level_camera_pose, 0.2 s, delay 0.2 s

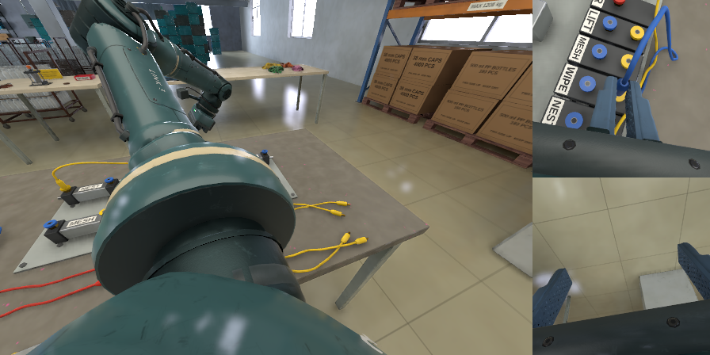R 461 151 -406, 31 94 13, -38 0 92, 110. L -274 284 542, -62 73 -31, -44 0 90, 11. Base. Head 68 39. Camera 417, 0 63 78, 100 0 0
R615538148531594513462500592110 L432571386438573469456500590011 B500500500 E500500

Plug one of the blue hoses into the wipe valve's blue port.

L432572386437571468456500590000 E499500
